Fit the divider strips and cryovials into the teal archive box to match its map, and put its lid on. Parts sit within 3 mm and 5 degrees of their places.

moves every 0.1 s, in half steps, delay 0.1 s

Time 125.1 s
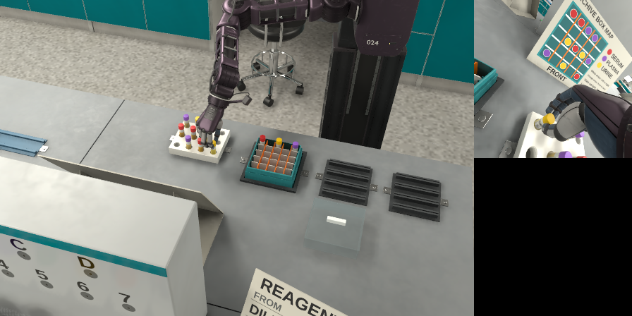C546 R477774534500600500446500416014t512525604i520552605m505551606r492533555l482533550e496716619

Rt500499500m500499499
Rt501506498i499498499m500497498
Rt501512496i499496498m500496497r500501498l500500498
Rt501514496m500495498r500500497
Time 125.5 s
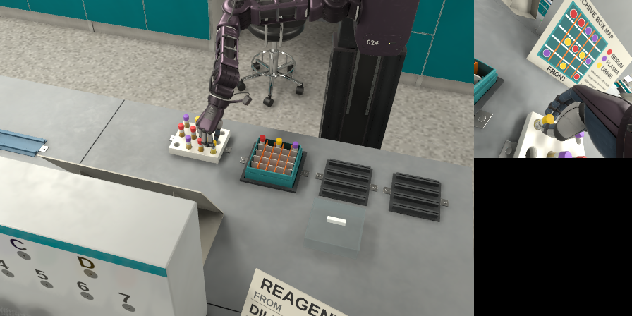C546 R477774534500600500446500416012t512525604i520550606m505549605r492533555l482533550e496716619

R502496501t501510497m500496498l501500498
R502478501t501509498r500500498l501501498
R502454499m500495498r500500498
R502422499r500500498l500500498
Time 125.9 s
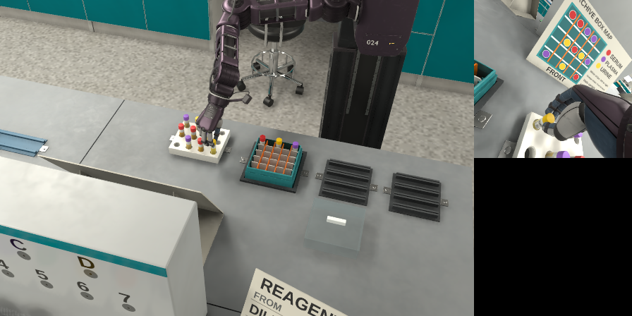C546 R477772534500600500446500416011t513526604i520550605m505550605r492534552l483534547e496716619

R510404499500498500500
R545420491500490500500r500500498l500500498
R584452482500484500500
R615480473500480500500t501511496i499494498r500501498l500501498
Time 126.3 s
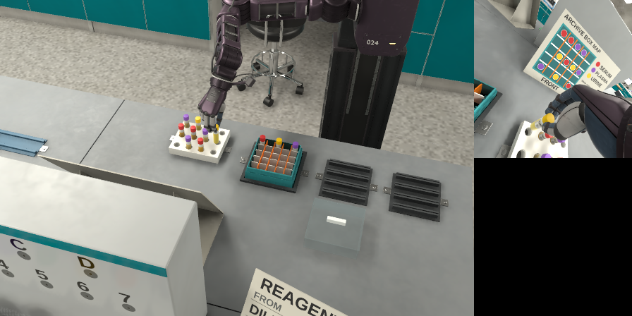C546 R482757533500600500449500414011t513526604i520550605m506549605r492533550l482534545e496713621

R623492473500482500500t501513496m499494498
R625498472502480499500m499494497
R622500475502480499500r500501499l500501499
R623500473499480498500i499493498
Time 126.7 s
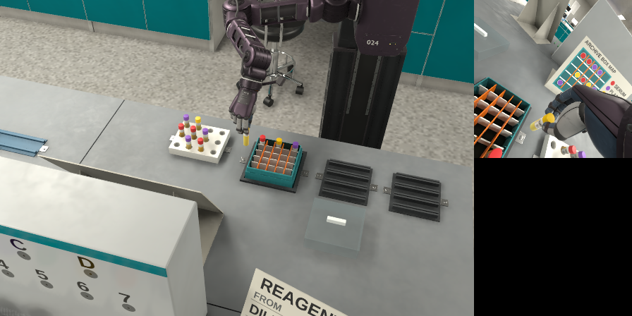C546 R505755527499600500460500408010t513527604i520550605m505549605r492534548l482534543e497715615

R619502474499482498500e513512442
R602514479500486500500e514516448
R577526484500490500500r499501499e513516459
R543532492
